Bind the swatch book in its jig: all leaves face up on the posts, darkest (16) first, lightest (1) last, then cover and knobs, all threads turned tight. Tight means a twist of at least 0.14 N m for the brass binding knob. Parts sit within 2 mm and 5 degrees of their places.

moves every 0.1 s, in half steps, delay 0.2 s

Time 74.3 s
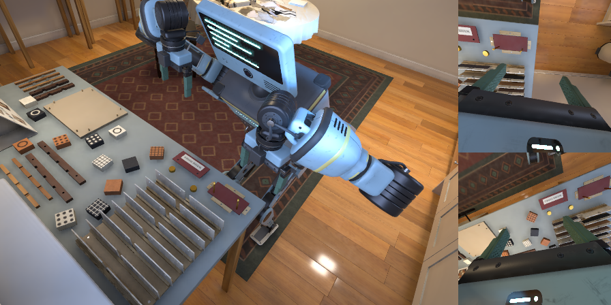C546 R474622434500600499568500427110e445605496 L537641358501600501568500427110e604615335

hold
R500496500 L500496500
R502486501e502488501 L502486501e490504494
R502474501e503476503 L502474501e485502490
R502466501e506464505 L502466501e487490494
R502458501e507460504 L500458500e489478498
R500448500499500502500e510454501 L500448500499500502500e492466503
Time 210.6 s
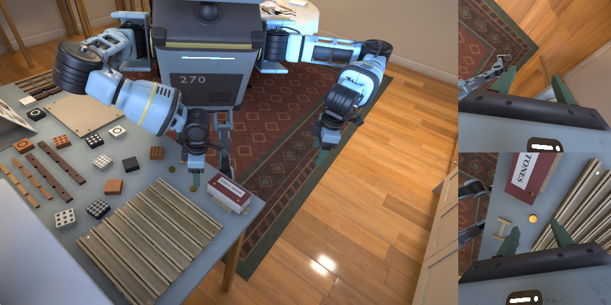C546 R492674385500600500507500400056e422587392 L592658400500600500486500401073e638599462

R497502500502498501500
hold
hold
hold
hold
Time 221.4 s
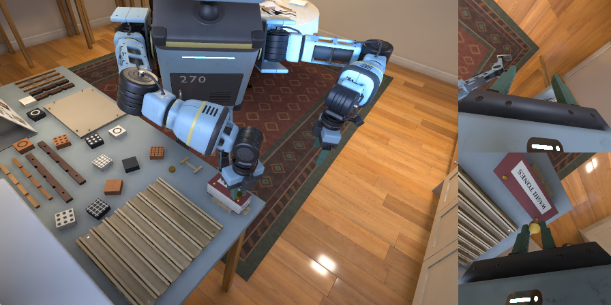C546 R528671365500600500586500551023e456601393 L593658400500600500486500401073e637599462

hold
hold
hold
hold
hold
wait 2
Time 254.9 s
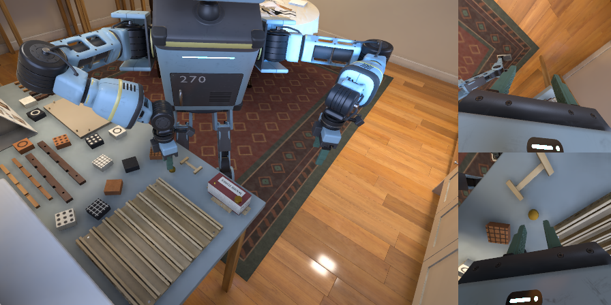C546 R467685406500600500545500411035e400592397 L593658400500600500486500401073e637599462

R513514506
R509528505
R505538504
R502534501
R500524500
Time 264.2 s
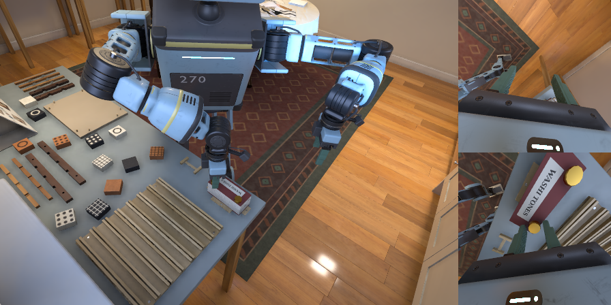C546 R508679383500600500523500403034e439589391 L593658400500600500486500401073e637599462

R500500500500380500500e498508499
R500500500500382500500
R500500500500382500500
R500502500501382498500
R500500500501382498500e496508499
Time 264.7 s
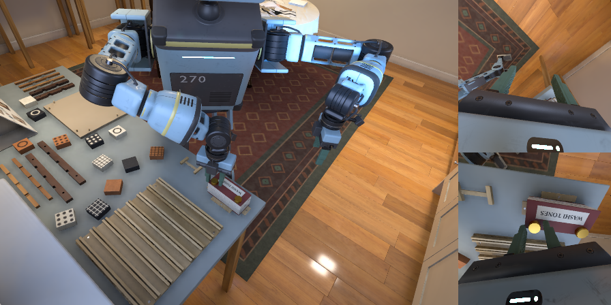C546 R508679383500600500598500478034e437593390 L593658400500600500486500401073e637599462

R500500500500382500500
R502498501500382500500
R500500500500390500479
R498500499500430500500
R500500500500472500500
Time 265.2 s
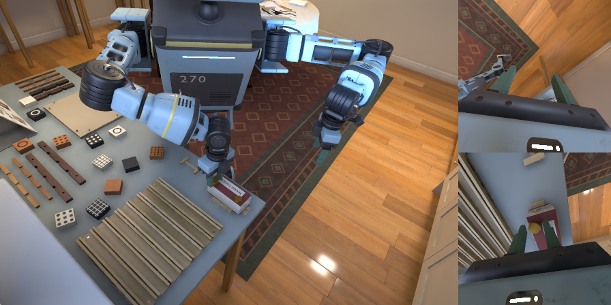C546 R508678383500600500564500577033e436597390 L593658400500600500486500401073e637599462

hold
R500500500500506500500
R500500500500544500500e504490501
R500500500500588500500
R500500500500610500500
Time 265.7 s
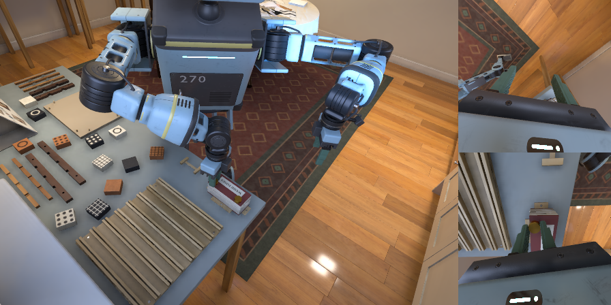C546 R508678383500600500557500582023e436597390 L593658400500600500486500401073e637599462

R500500500500616500500e504490501
R500500500500620500500
R500500500500620500500
R500500500500618500500e506486502
R500500500499618502500
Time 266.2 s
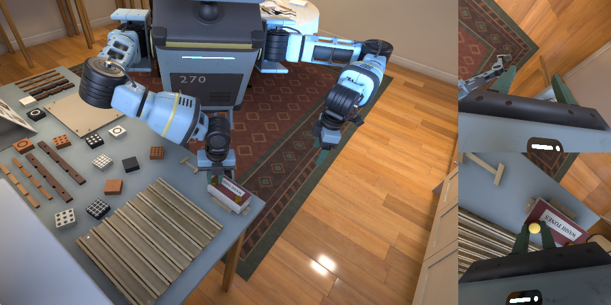C546 R508678383500600500600500499023e437595390 L593658400500600500486500401073e637599462

R500500500499620502500
R500502500500620500500e509488502
R500502500500620500500
R500500500502620501500
R500502500502618501500e510486503
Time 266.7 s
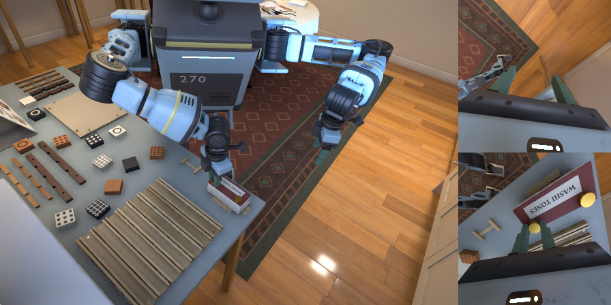C546 R508679383500600500543500410023e438591391 L592658400500600500486500401073e637599462

R500502500499618502500
R500502500499620502500
R500502500500620500500e516480506
R500502500500618500500
R500502500499620502500
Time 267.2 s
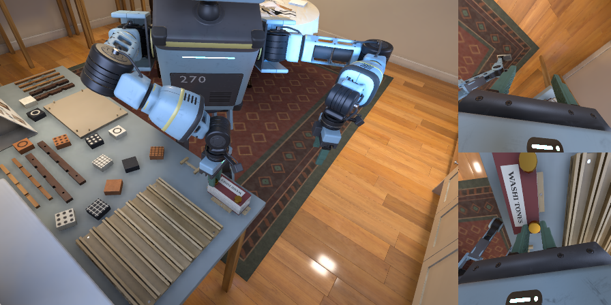C546 R508679383500600500438500422023e440587392 L593658400500600500486500401073e638599462

R500502500500620503500
R500502500502618501500e522474511
R500502500499618502500
R500502500499618502500
R500502500499620502500
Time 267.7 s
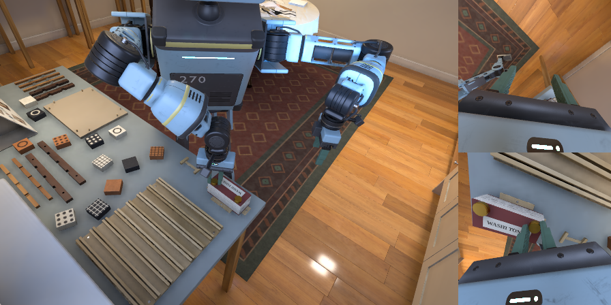C546 R508679383501600500402501522023e445581394 L592658400500600500486500401073e638599462

R500502500500616503510
R500502500502578501500
R500500500500532500500
hold
hold
